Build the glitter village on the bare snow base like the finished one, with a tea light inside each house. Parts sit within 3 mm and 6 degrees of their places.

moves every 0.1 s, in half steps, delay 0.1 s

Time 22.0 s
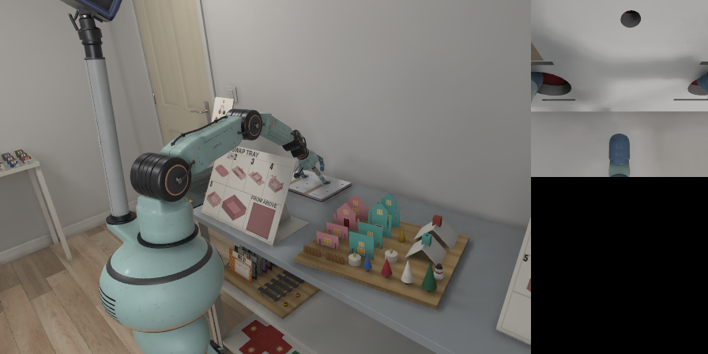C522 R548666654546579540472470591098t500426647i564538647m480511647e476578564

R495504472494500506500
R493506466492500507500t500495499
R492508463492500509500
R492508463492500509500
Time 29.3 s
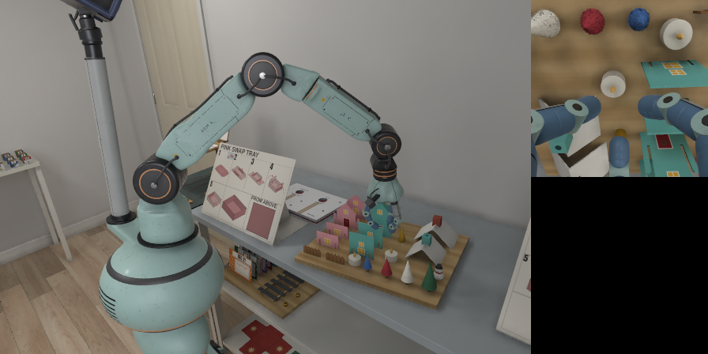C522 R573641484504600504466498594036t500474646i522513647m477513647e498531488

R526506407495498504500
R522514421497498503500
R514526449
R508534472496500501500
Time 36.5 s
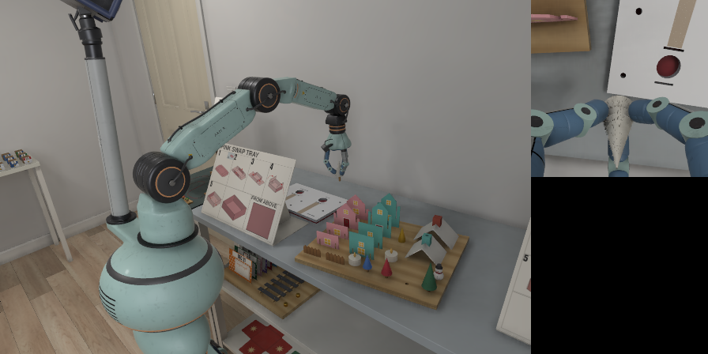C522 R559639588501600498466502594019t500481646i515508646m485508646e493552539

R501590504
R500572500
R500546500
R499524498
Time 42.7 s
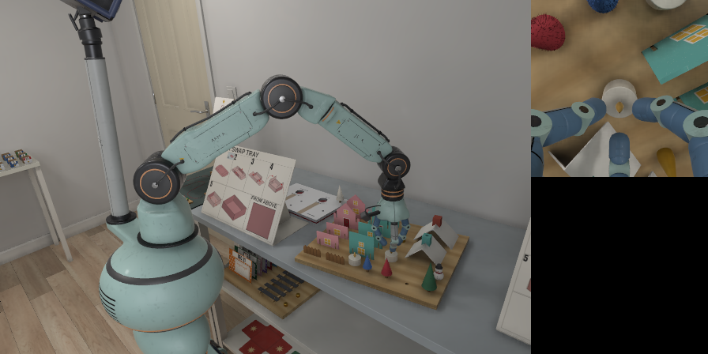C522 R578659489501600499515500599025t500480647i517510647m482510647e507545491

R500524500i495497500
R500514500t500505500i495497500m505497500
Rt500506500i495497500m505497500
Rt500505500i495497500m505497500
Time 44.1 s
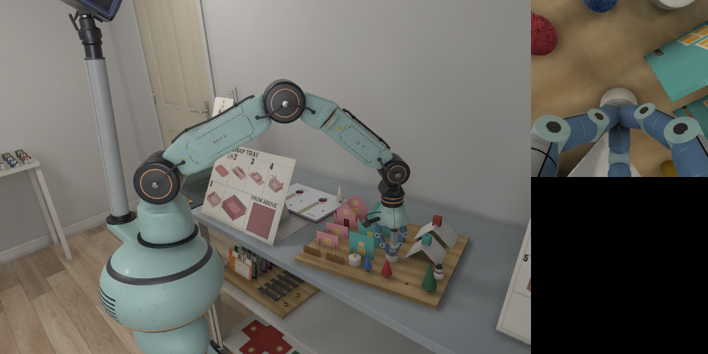C522 R578664489501600500514500599002t500491647i507504647m491505647e509548491

R500480500
R500472500
R500472500
R500482500
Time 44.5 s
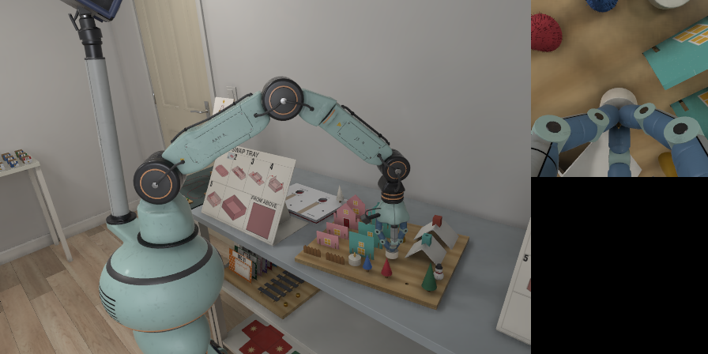C522 R578660489501600500515500599002t500491647i507504647m491505647e508546491

R500494500
hold
hold
R500474500
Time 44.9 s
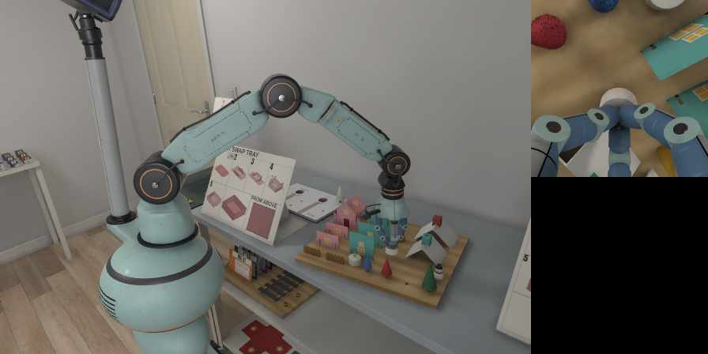C522 R578658489501600500515500599002t500491647i507504647m491505647e507545491

R499446503
R495430510
R492428522
R487444544
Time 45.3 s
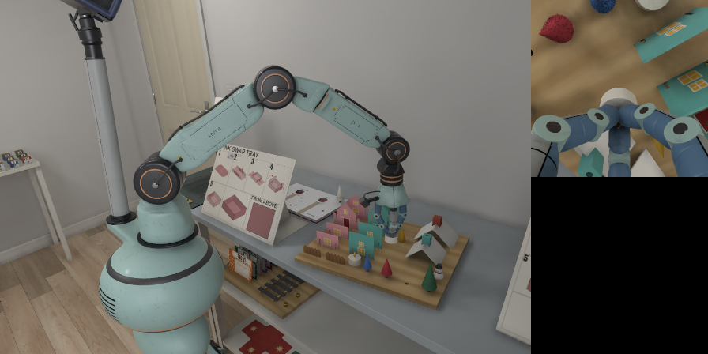C522 R577646491501600500515500599002t500491647i507504647m491505647e504539492

R479466568
R472484587
R469492597
R467494604
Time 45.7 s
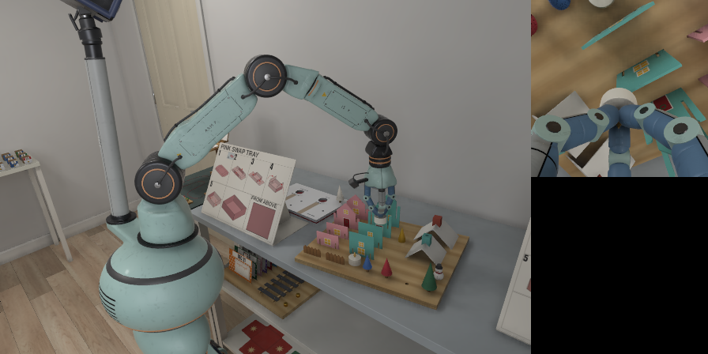C522 R573639506501600499515501599002t500491647i507504647m491505647e499533498

R467496604501502502500
R466496600
R467496602
R467496602502500499500
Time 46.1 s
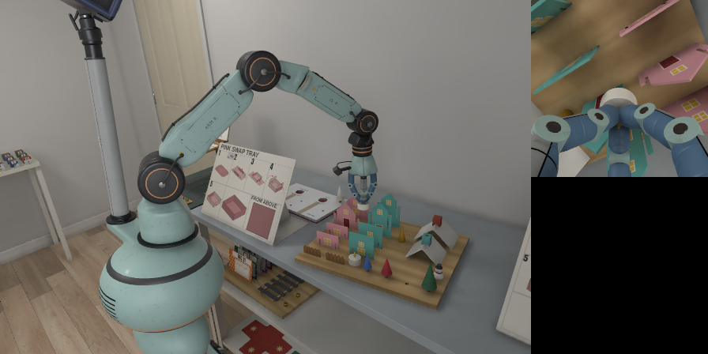C522 R566638529501600499515501599002t500491647i507504647m491505647e494530509

R467496602
R467496602
R468496599500502500500
R469496601
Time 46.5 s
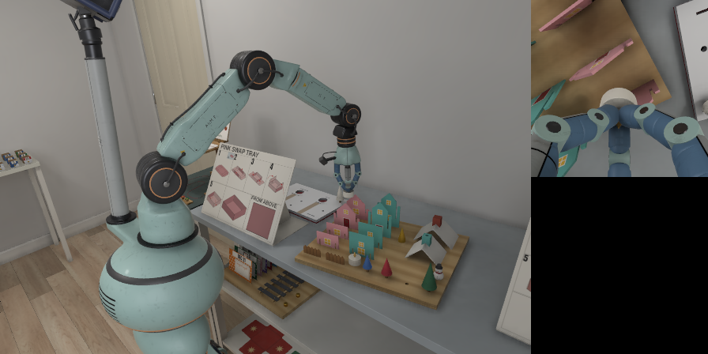C522 R558637551501600499516500599002t500491647i507504647m491505647e490531519

R467496602
R465496604
R467496602
R467496602502502499500
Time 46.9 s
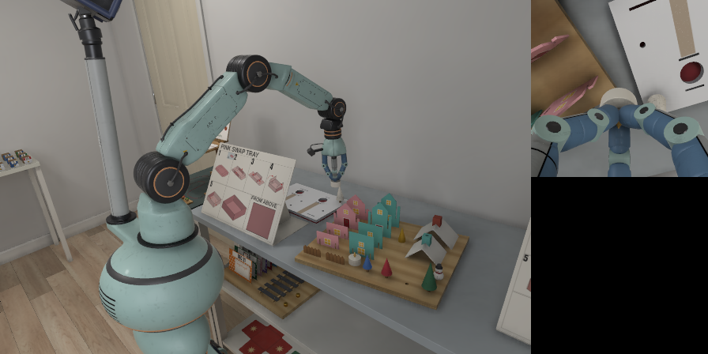C522 R551637573501600499516501599002t500491647i507504647m491505647e487534529

R468498599
R471508590
R477526569
R487552544
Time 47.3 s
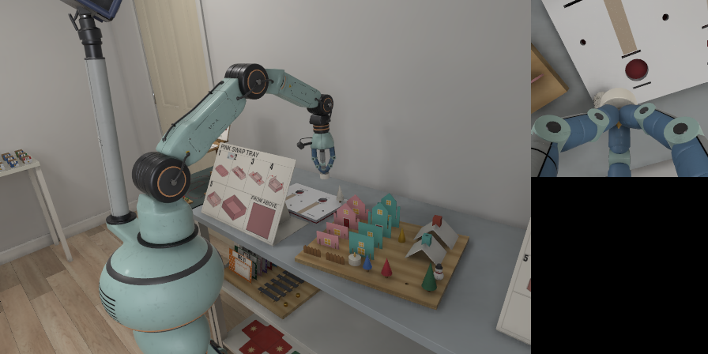C522 R545637594502600499517500598002t500491647i507504647m491505647e484540540

R493574523
R497586509
R499586503
R500570500
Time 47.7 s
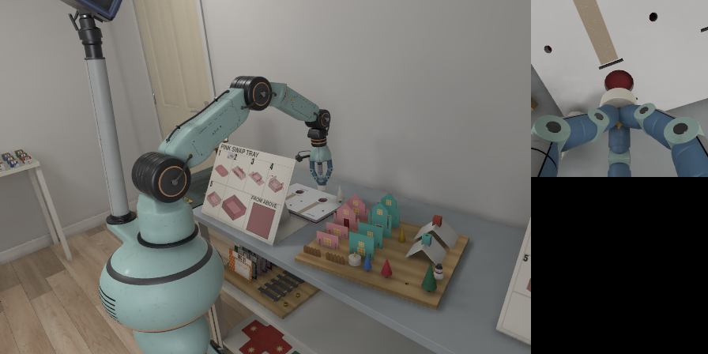C522 R544654598502600500517500599002t500491647i507504647m491505647e486550545

R502548499
R502522499
hold
hold
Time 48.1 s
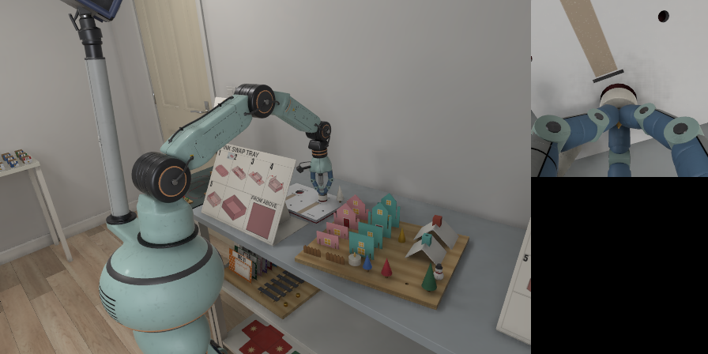C522 R544663598502600500517500599002t500491647i507504647m491505647e488557547

hold
R500500500i489495494m510492493
hold
hold
R500502500
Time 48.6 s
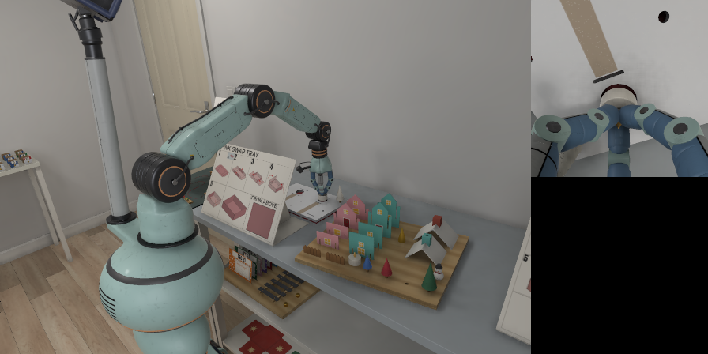C522 R544663598502600500517500599002t500491647i507504647m491504647e488557547

R500504500
R500506500
R500508500
R500514500
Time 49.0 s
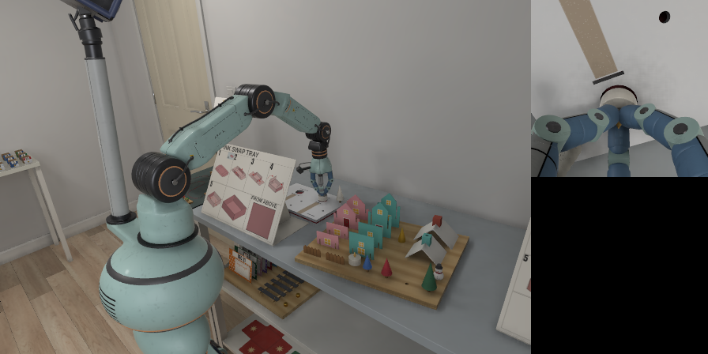C522 R544663598502600500517500599002t500491647i507504647m491504647e488557547

R500516500
R500512500
hold
hold
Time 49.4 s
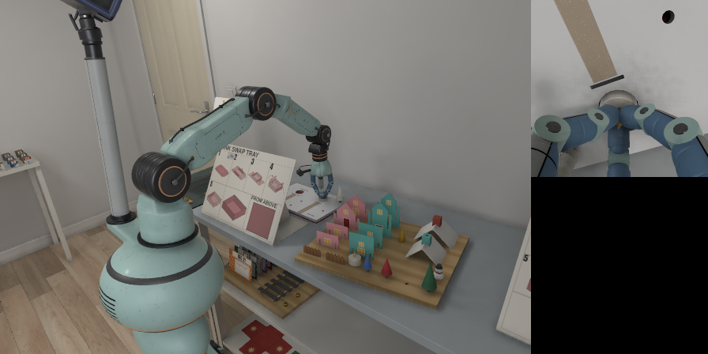C522 R544666599502600500517500599002t500491647i507504647m491504647e489559548

R499502498t500506497i492496495m509495495
R500504500t500502499i497499498m503498498
R500504500t500499500i501500500m499500500
Rt500497500i503502500m497501500
Rt500495500i504502500m496502500
R500502500t500483500i516509500m485509500
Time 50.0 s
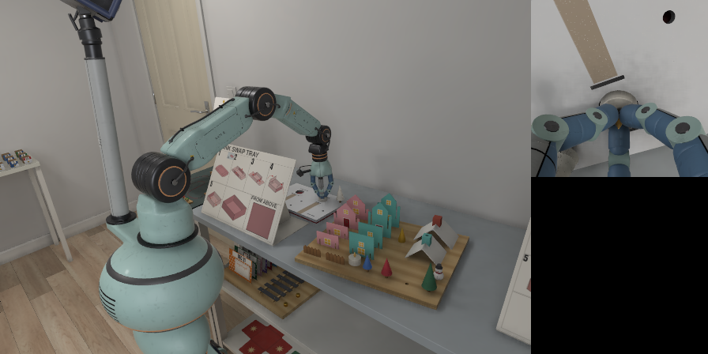C522 R544666598502600500517500599005t500490647i508505647m490506647e489559548

R500490500t500478499i520512499m482511499
R500476500t500480499i519511499m483510499
R503458497t500495500i507504500m495503500
R508444491500498500500t500503501i499499501m502499501
